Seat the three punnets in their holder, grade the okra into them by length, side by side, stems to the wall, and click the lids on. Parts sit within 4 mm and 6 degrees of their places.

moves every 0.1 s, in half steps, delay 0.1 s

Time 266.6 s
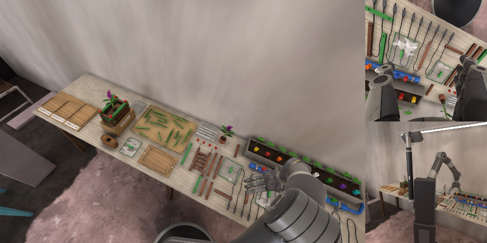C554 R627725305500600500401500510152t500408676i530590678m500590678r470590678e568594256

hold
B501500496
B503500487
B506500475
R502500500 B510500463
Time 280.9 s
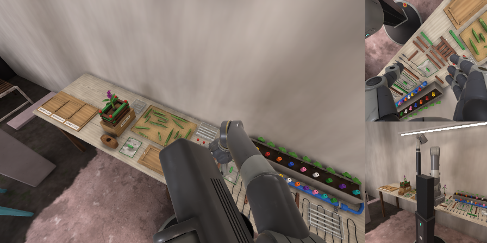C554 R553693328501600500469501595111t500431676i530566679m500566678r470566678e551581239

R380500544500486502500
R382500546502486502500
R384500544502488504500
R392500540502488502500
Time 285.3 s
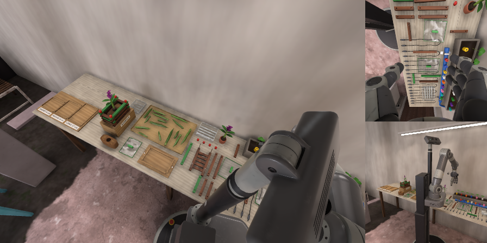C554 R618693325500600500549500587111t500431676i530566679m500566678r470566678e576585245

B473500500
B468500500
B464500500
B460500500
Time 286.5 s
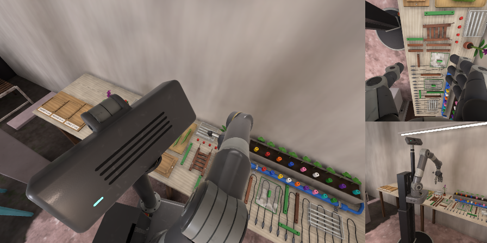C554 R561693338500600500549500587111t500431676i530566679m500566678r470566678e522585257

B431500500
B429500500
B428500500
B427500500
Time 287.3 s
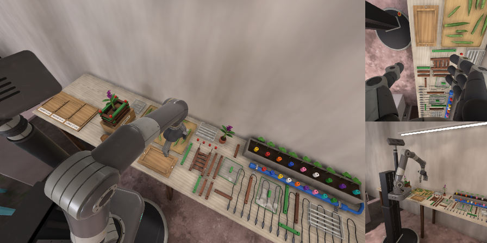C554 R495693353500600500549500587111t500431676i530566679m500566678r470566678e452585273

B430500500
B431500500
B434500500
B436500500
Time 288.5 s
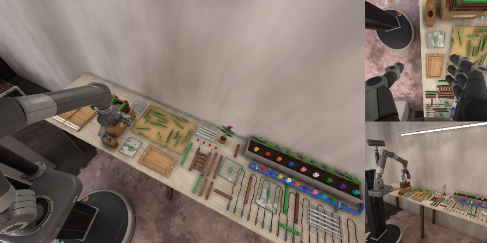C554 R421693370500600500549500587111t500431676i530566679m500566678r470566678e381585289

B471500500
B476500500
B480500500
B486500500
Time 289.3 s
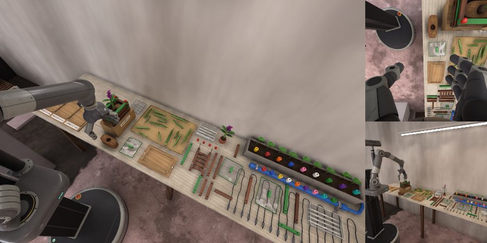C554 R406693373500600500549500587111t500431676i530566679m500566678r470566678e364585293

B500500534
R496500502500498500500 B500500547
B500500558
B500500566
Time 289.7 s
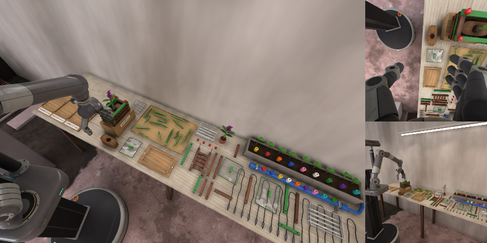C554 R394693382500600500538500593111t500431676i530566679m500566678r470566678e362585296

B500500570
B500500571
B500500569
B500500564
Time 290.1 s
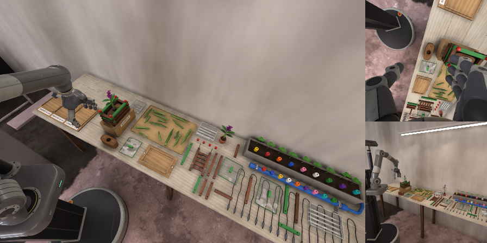C554 R370693394500600500517500599111t500431676i530566679m500566678r470566678e357585303

B500500556
B500500545
B500500532
B500500517
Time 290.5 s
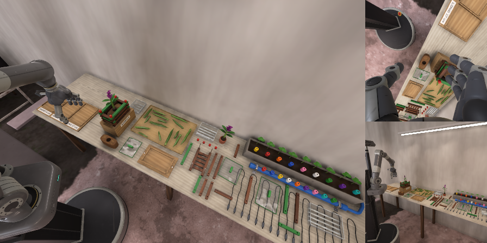C554 R351693399500600500501500600111t500431676i530566679m500566678r470566678e352585308

hold
R504500498
hold
hold
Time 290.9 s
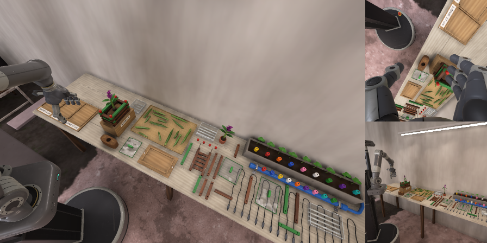C554 R349693400500600500499500600111t500431676i530566679m500566678r470566678e352585309

hold
R494512512500494500500
R486526524500486500500
R476542544498478498500
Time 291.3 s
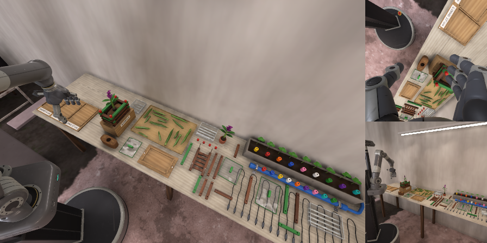C554 R348695402500600500494500600111t500431676i530566679m500566678r470566678e353587312

R466556558498470498500
R460570570498464498500
R456578578500460498500
R454582580500458498500
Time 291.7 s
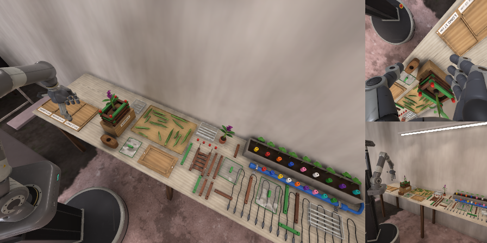C554 R341708415502600498472503596111t500431676i530566679m500566678r470566678e356593326

R454582580500458496500
R456580580502458496500
R456580580502456498500
R454580580502456498500
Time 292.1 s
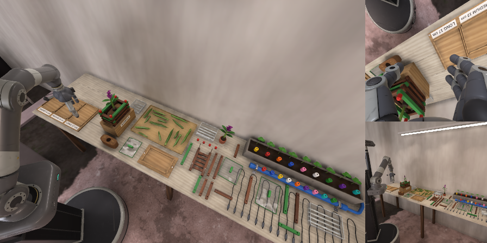C554 R329728435505600497440505579111t500431676i530566679m500566678r470566678e355614353

R454580580502458498500
R454580580504458496500
R458580576504460496500
R464576566504466498500
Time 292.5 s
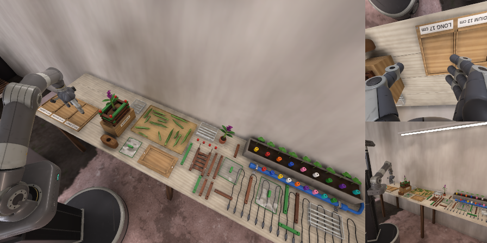C554 R320744450507600499420507559111t500431676i530566679m500566678r470566678e349630366

R472570552502472498500
R484556532502482498500
R492538516504492500500
R500516506
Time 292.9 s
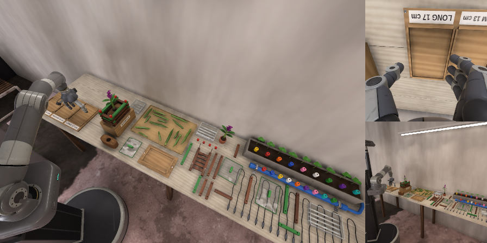C554 R315759459509600500411508544111t500431676i530566679m500566678r470566678e341649374

hold
R500498500
hold
hold
hold
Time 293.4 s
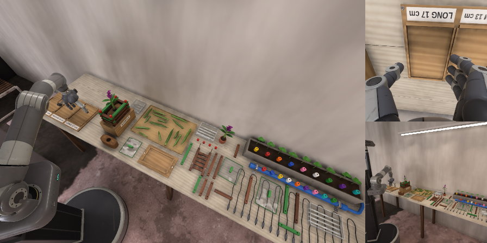C554 R315760460508600502411507544111t500431676i530566679m500566678r470566678e341650375

R500480500
R502458498
R506430490
R514412478500502500500
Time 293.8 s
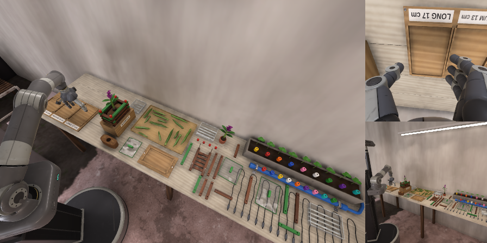C554 R315751459508600502411507544111t500431676i530566679m500566678r470566678e342644373

R532418452500504500500
R550440422498506502500
R564466404498508502500
R570488396498510502500
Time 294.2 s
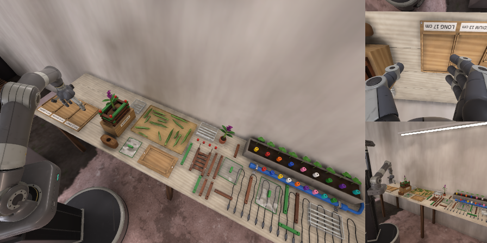C554 R323738447508600502412506547111t500431676i530566679m500566678r470566678e349628365

R574500394498510502500
R578502396498510502500
R584500400498510502500
R586500404496510502500
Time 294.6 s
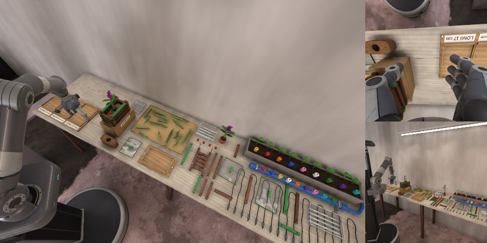C554 R340738424507600502416505554111t500431676i530566679m500566678r470566678e361611350

R588500406496512502500
R592500412498512502500
R598500418498510502500
R604500422498510502500
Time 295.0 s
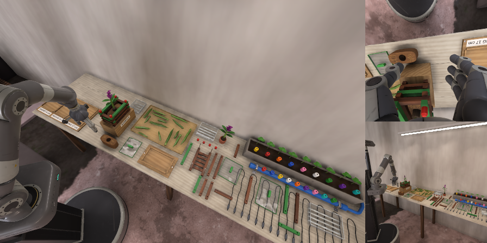C554 R361737404505600501420503560111t500431676i530566679m500566678r470566678e369601335

R608500430498512502500
R612500438498512502500
R616500450500510502500
R622500460500510502500
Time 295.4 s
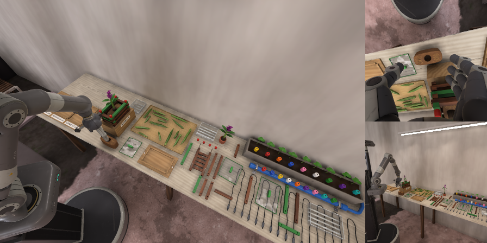C554 R385737390503600500426502567111t500431676i530566679m500566678r470566678e377597322

R624500472498512502500
R628500486498512500500
R628502500500510500500
R626500512500510500500
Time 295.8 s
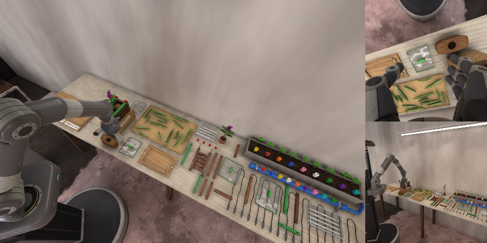C554 R417738386501600500432501573111t500431676i530566679m500566678r470566678e391602317

R624500524500508500500
R622500536502508500500
R610500542502508500500
R594500542500506500500
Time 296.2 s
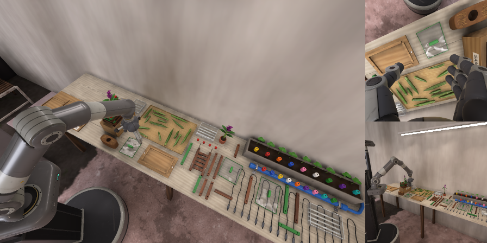C554 R440737392500600500437500577111t500431676i530566679m500566678r470566678e401611319

R566500536500504498500
R542500526
R520500512
hold
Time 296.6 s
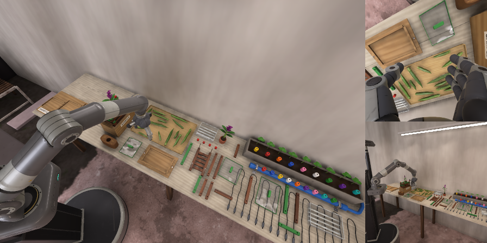C554 R454738399500600500438500579111t500431676i530566679m500566678r470566678e407621325

hold
hold
hold
hold
B500500498
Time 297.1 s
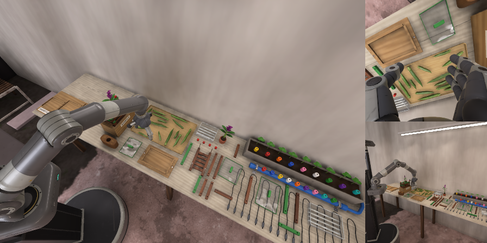C554 R454738399500600500438500579111t500431676i530566679m500566678r470566678e407621325

B500500488
B500500473
B500500458
R504498496 B500500447
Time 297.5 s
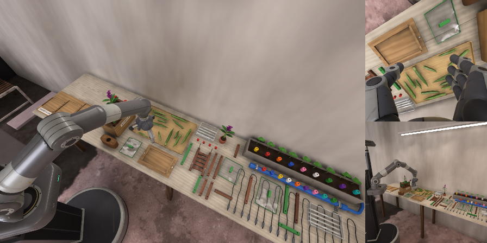C554 R462738389501600500444501583111t500431676i530566679m500566678r470566678e411621319

B500500438
B500500432
R500500498500502502500 B500500429
B500500430
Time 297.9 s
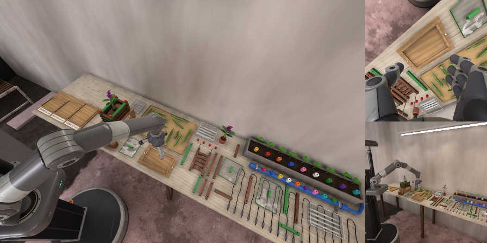C554 R480737363500600500460500592111t500431676i530566679m500566678r470566678e416621306

B500500434
B500500441
B500500451
R500500502 B500500464
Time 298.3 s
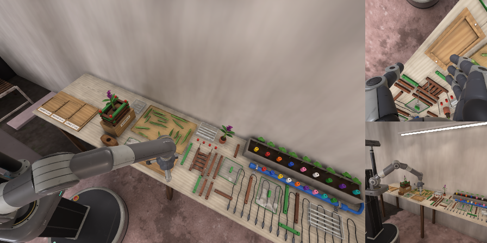C554 R495737329499600500481500598111t500431676i530566679m500566678r470566678e421622284

B500500478
R498500504 B500500491
R498500504500498498500 B503500499
B508500501
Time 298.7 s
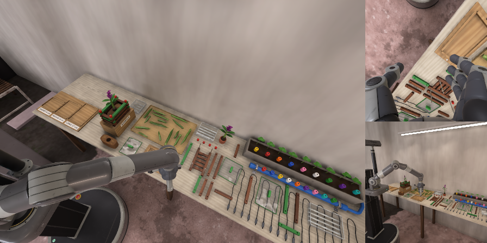C554 R497738322500600500485500599111t500431676i530566679m500566678r470566678e421622280

B514500500
B519500500
B523500499
B528500499
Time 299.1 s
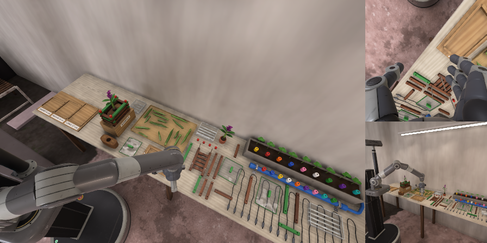C554 R503738321500600500484500599111t500431676i530566679m500566678r470566678e426621279

R500500500 B533500499
B538500499
B543500498
B547500498
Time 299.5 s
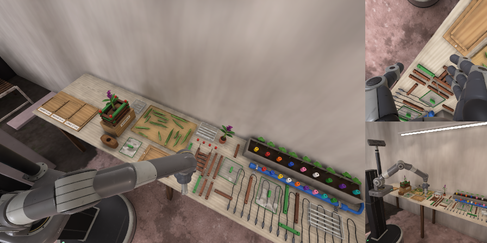C554 R521737317500600500485500599111t500431676i530566679m500566678r470566678e445621275

B551500498
B554500498
B558500498
B560500497
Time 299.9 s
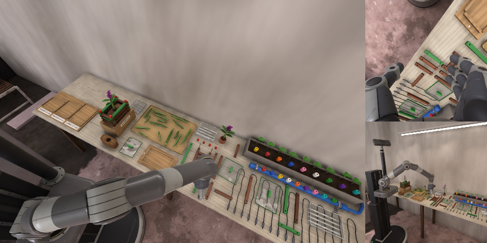C554 R541737311500600500485500599111t500431676i530566679m500566678r470566678e462621270

B563500497
B566500497
B568500497
B570500497
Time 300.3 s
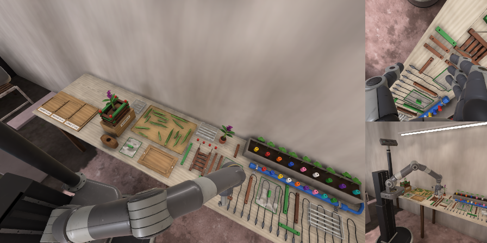C554 R570737303500600500486500599111t500431676i530566679m500566678r470566678e489621263

B571500497
B572500497
B573500497
B573500497
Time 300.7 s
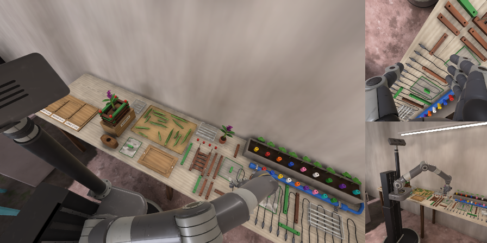C554 R605738293500600500487500599111t500431676i530566679m500566678r470566678e528621253

B573500497
B572500497
B571500497
B570500497
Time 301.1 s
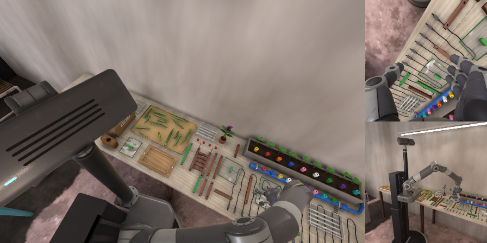C554 R633738285500600500487500599111t500431676i530566679m500566678r470566678e551621247

B569500498
B567500498
B564500497
B561499497
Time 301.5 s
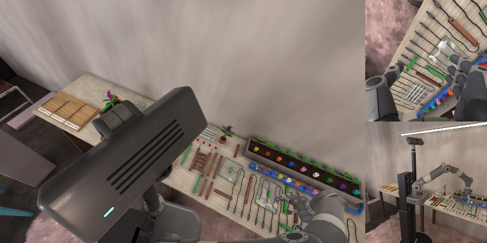C554 R666738275500600500488500599111t500431676i530566679m500566678r470566678e588621236

B558500498
B555500500
B552500499
B548500498
